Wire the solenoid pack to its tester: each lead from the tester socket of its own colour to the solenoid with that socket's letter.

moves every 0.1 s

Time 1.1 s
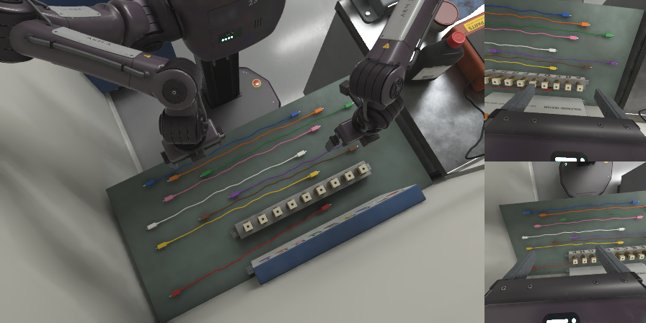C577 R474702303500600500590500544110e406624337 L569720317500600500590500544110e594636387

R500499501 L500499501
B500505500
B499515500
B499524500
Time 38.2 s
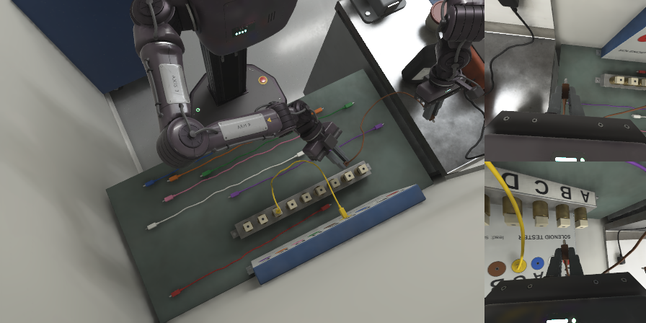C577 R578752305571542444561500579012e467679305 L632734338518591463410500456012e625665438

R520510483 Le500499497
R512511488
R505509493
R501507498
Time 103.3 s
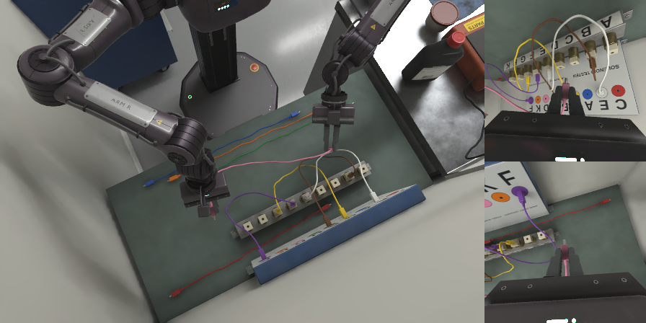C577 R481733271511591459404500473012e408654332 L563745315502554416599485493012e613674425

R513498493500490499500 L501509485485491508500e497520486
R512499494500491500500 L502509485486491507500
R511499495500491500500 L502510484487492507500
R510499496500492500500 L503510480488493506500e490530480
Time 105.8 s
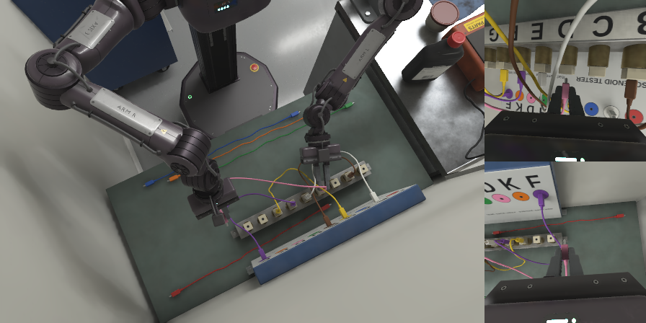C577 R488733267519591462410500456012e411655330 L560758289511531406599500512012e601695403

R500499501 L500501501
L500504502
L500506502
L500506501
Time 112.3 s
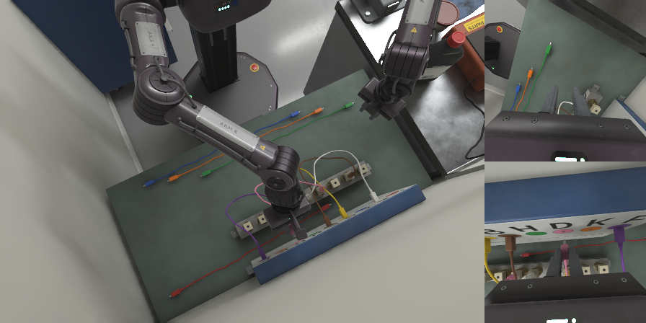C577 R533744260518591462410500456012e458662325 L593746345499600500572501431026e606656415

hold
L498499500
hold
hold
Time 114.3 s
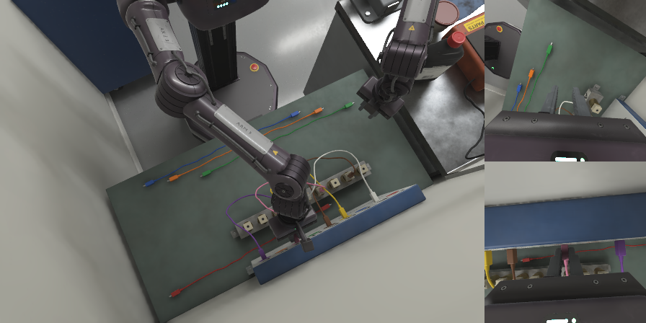C577 R536744255517592464410500456012e469667328 L592745345500600500572500431026e605656414

R500500495
R499500497
R499500499
R499500500
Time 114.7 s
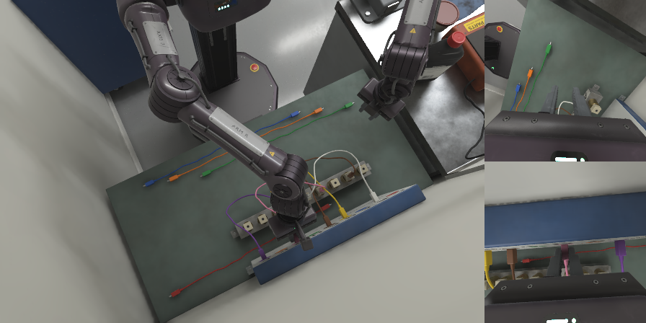C577 R536744255518591462410500456012e465665326 L592746344499600500572501431026e606656414

R498500501
hold
hold
R498500501500500500514
hold
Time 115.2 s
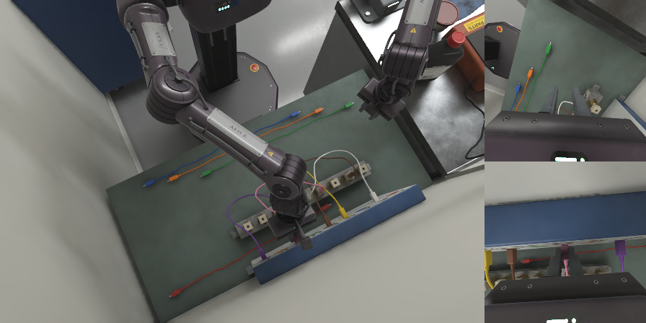C577 R536744255518591462410500456012e464664326 L592746344499600500572501431026e606656415

hold
hold
hold
hold
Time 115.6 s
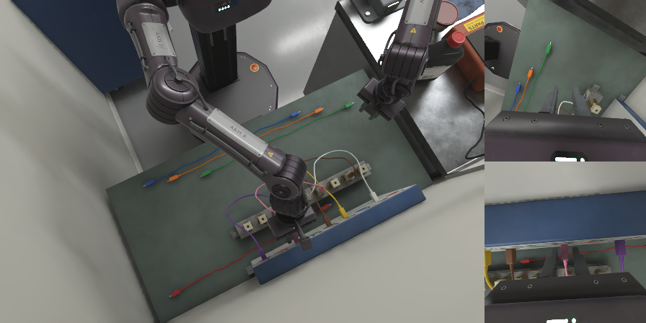C577 R535744255518591462410500456026e464665326 L592746344499600500572501431026e606656415

R498498502 L498500502500501499500
R498495503 L497502505
R497490505 L496506509501503498500
R493482510500501499500 L494511515503505496500
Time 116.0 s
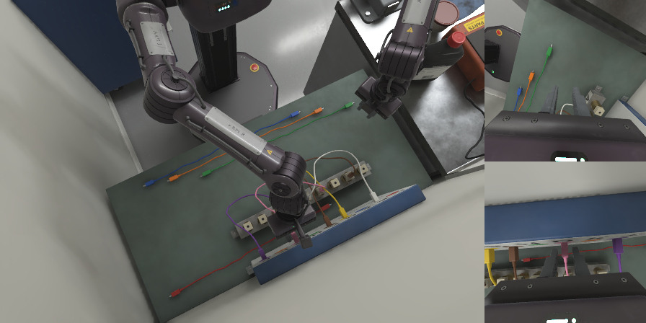C577 R535742256518591462410500456026e463663326 L592747346501600501570500429026e606656416

R490475515500503499500 L492516520504507495500
R484478521500507500500e485482501 L490518523504508494500
R480485526500511500500 L490519524504508493500
R477494529500514500500 L491520524505508493500
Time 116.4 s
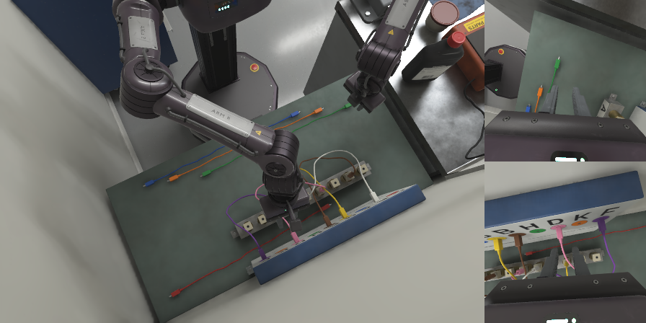C577 R528733266514590459405500468026e454655326 L588756357512599507561498420026e606658415

R475502530501517500500 L493521522505509494500
R474505530501519500500 L496523518505509494500e495505486
R474505530500519500500 L500525514505508494500e493506483
R473504530500518501500e494496501 L503525509504507494500
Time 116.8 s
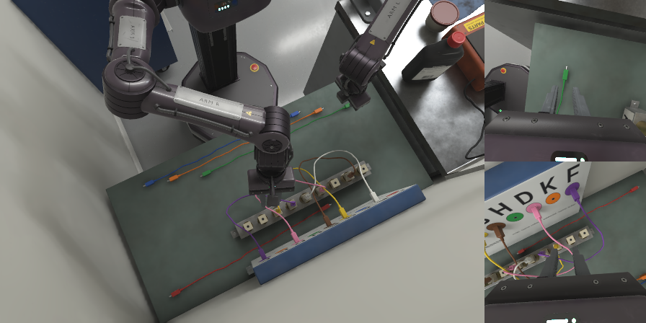C577 R517735279503590457400501495026e446654325 L587767364522597512550500413026e605660410

R473505531501518501500e498489504 L505523506503507495500
R474506531501519500500e502485506 L505516503502505497500
R474508529500519500500e504485507 L503509502501503498500
R474512526500519500500e507487506
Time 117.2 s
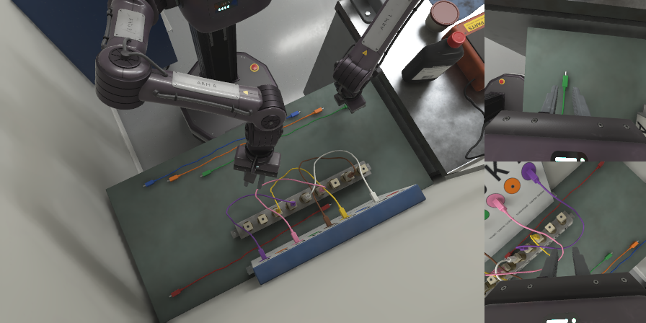C577 R506739291491590458403501523026e445648327 L589774365527595513544500410026e603664405

R474517523501519500500e508491505 L499500501
R474522521501519500500e507500501
R474523520500519500500e504508497
R473523520500519500500e505506498
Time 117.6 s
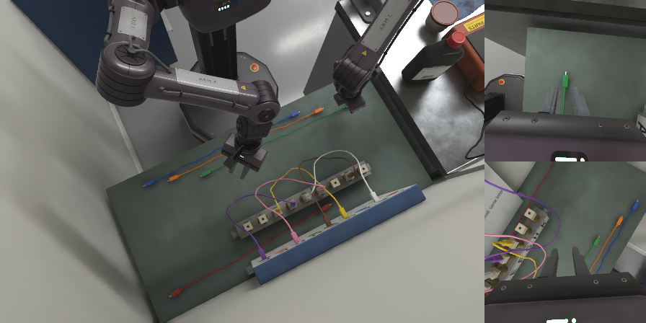C577 R495748300479591463414501550026e447646328 L589774365528595513544500410026e603664405

R473523520500518500500e506505498
R474523521500518500500e503510496
R475524520501519500500
R476525516501519500500
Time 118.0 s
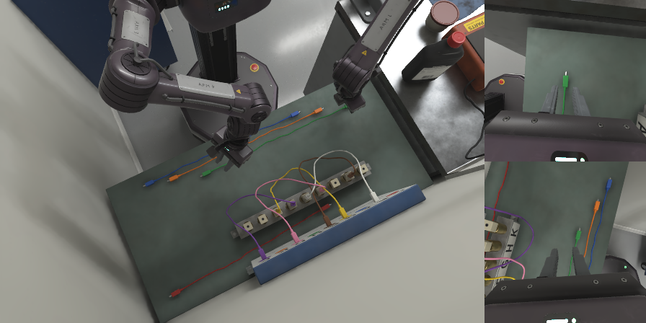C577 R485758308471591470428500570026e447650326 L589774365527595513544500410026e603664405

R477526512500518500500
R480528506500517500500
R484528500500516500500
R489522498500512500500
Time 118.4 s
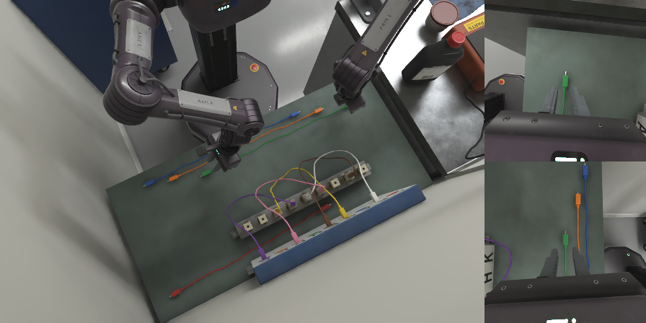C577 R476771310463591479451500587026e446659323 L589774365528595513544500410026e603664405

R493514498500508500500
R496506499500504500500
hold
hold
hold
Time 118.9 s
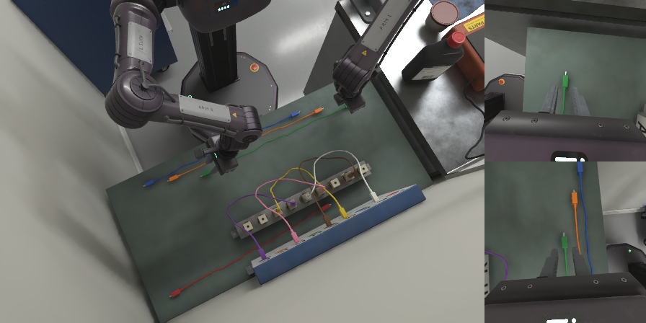C577 R475774310462591481456500590026e446662323 L589774365527595513544500410026e603664405

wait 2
R501500501
L500499500
R500499501
hold
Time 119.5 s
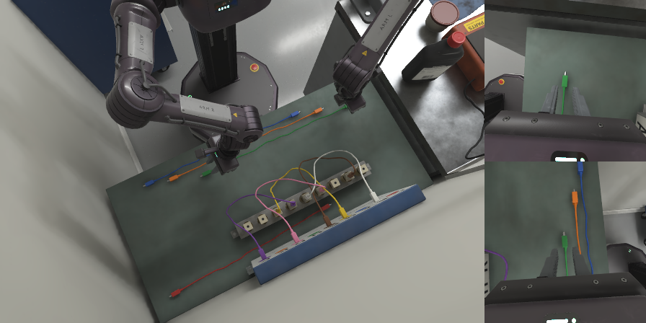C577 R475774310462591481456500590026e447662323 L589774365527595513544500410026e603664405

hold
hold
R497505499 L500506502
R495512498 L502513503
R492519497e503511498 L503519503
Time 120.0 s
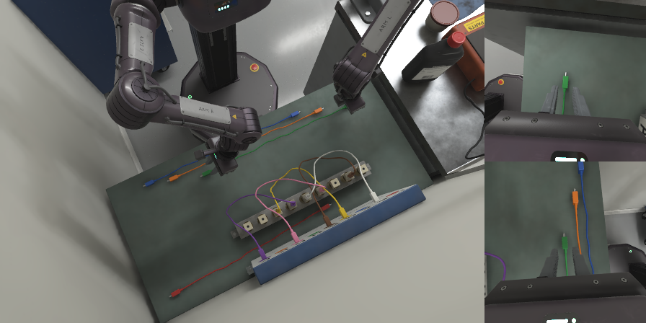C577 R474776309462591481456500590026e446664322 L589776365528595513544500410026e603666405

R491522495e503511498 L504523503
R491520496e501513498 L505522503e501518497
R493516498e497515498 L504517503e504520502
R495510499e495514498 L503510503e502514501
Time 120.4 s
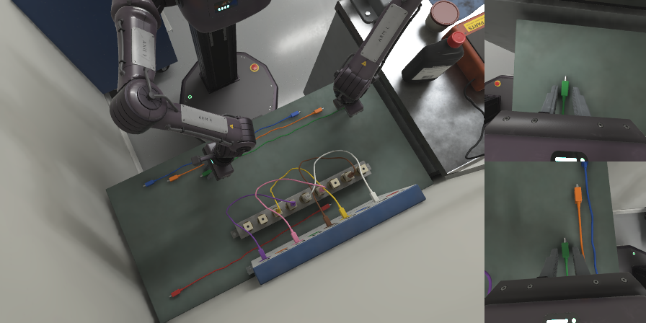C577 R471785307462591481456500590026e446669321 L592786366528595514544500410026e604673404

R497505500e496510499 L501505502e500507498
Re497507499
hold
hold
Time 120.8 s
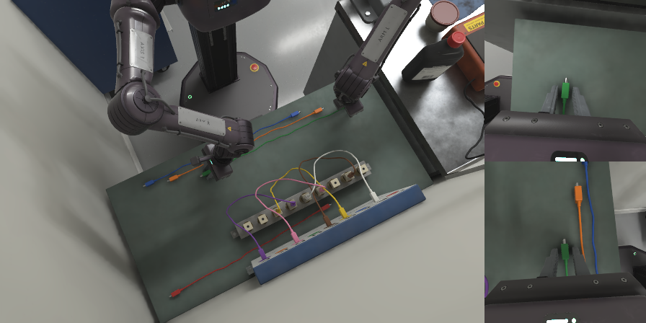C577 R470786307462591481456500590026e444672321 L592787366527595513544500410026e604673405

R498502500
R498502500500500500474 L500502501500500499474
hold
L500502501500500500500
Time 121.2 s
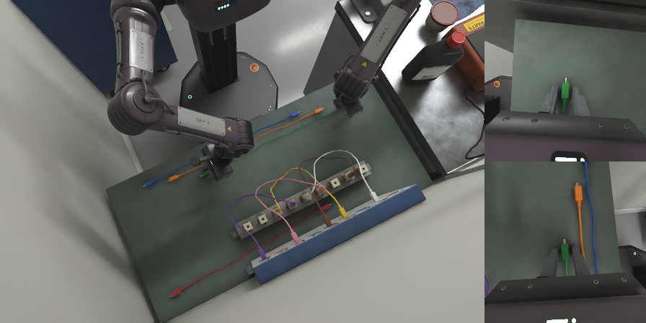C577 R470786307462591481456500590026e444672321 L592787366528595513544500410026e604674404

hold
hold
hold
hold
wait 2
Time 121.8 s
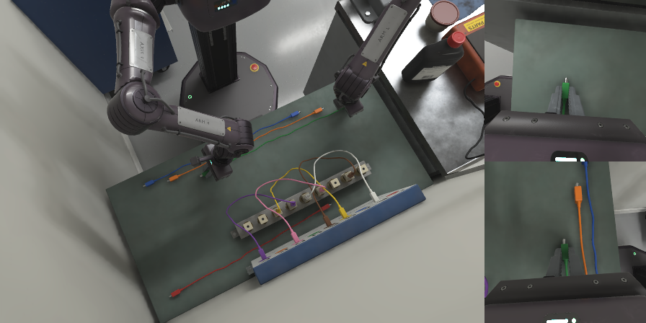C577 R470786307462591482456500590012e444672321 L592787366527595513544500410012e604674405

R500496500 L499496500
R501489501 L497489499
R504477502 L493477497
R504467503500498500500 L489468496498499501500
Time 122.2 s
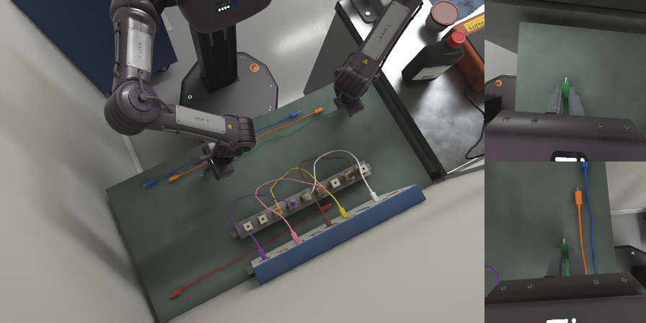C577 R472779307462591481455500590012e443669321 L590780365527595513544500410012e604671405

R501464499500494500500e494476504 L485466490495497503500
R498466493500490500500 L482469485493495505500
R495468487500486500500 L479472479490494507500
R491470483500483500500 L477475475487492508500
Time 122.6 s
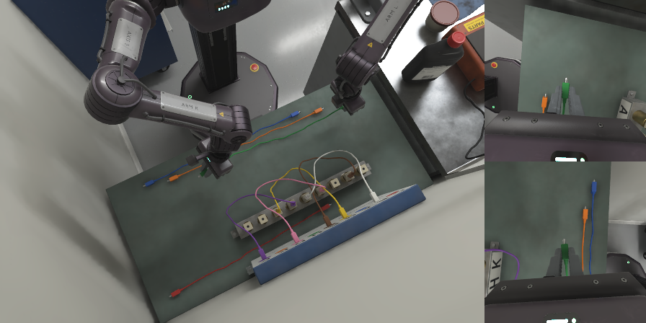C577 R471765303467591475440500580012e437658323 L582767357518598502551492415012e606666409

R489471482500482500500 L475476473486491509500e502493507
R490471482500482500500 L475476474486492509500
R490471482499482500500 L475475474486492509500
R490471482499482500500 L475475474486492509500
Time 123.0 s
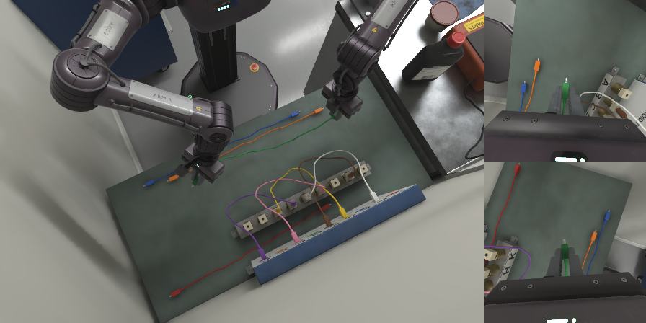C577 R466752295475591466421501561012e424650327 L571756345506598483564483425012e607663413

R490472483500482501500 L476475473486492509500
R490473482500482501500e475490513 L475476473486492509500
R491476482500483500500 L474481473486491509500
R491481482500485500500e474503510 L472485473486491509500e499504494
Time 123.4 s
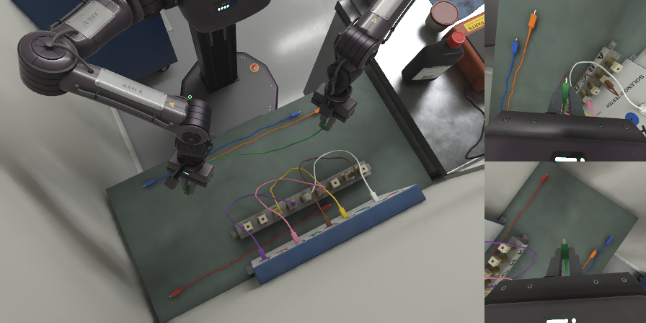C577 R462741286484591461407500538012e411646334 L560747333497593463575478438012e608664415

R490487481500487500500e476513506 L469490472486492509500e498506490
R489491481499488500500e478516504 L468495471486492509500e495509488
R489494481499488500500e481516504 L467497472486492509500e494512485
R490494481500488500500e484513505 L467496472485492509500e494514483
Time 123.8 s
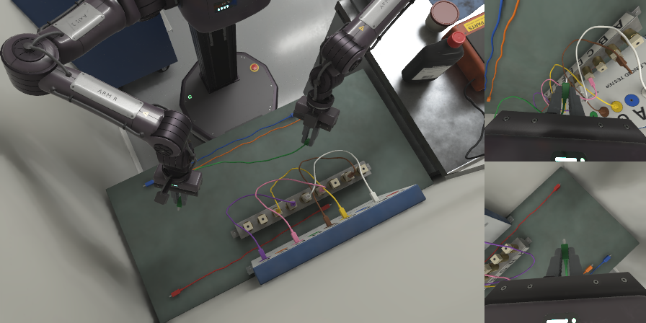C577 R457738277492591459402500520012e401653337 L545745320490582444585478453012e606667409

R490493482500488500500e486512504 L468497472485492509500e491516483
R490493482500488500500e487514504 L468497473486492509500e490517480
R491494482500488500500e489514503 L468496473486492509500e487517479
R490494482499488500500e492512502 L468496473486492509500e485518478
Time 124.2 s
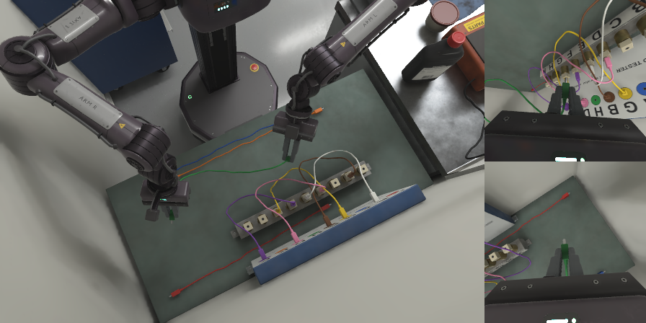C577 R453735269500591458400500502012e394659339 L531744307488567427593482469012e601674401

R490494482499488500500e494508502 L469496473486492509500e483519478
R490493482500488500500e497505501 L470497474485491509500e481519478
R490493480500487500500e499506499 L474500474486492509500e479518479
R490495478499486500500e501506498 L479504473486492508500e478517480
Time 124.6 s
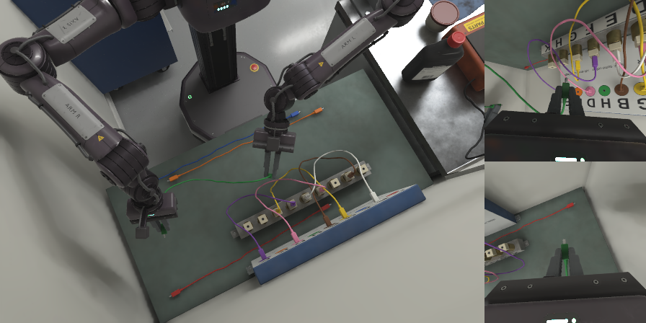C577 R448733259508591459402500482012e391662340 L518743295491549413598490484012e593681391

R490497474499485500500e504504495 L487510473487493507500e477515480
R490498472500484500500 L494514473488493507500e476513482
R492498474500485500500 L499515470490495506500e475513483
R493498480499488500500 L500514469492496504500e474515485
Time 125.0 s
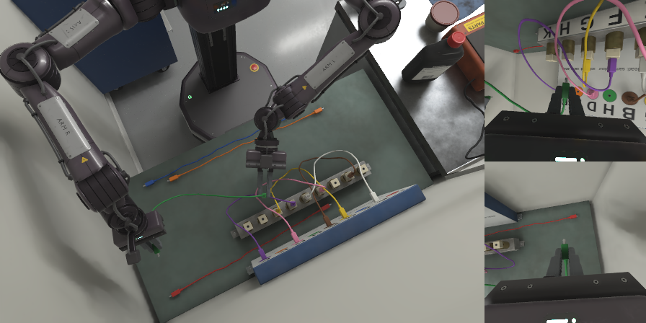C577 R443733247517591462408501461012e393663338 L515749281495533406600499495012e583688383

R496498489499493500500 L500512468495498502500e474515487
R498498497500497500500 L500510468e476514489
L501510475499500500500e479513491
L501511484
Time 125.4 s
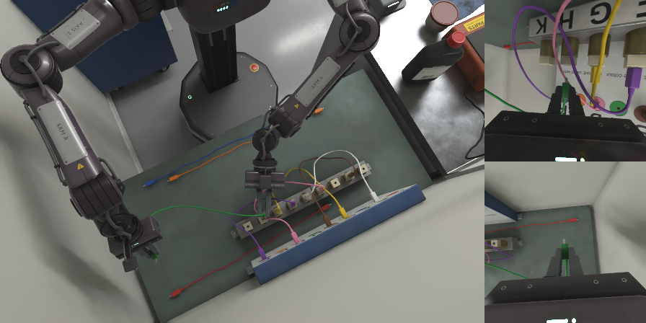C577 R442733245519591462410501456012e395662337 L514754268497530405600501497012e573693379

L501509492
R501499502 L501508498
hold
hold
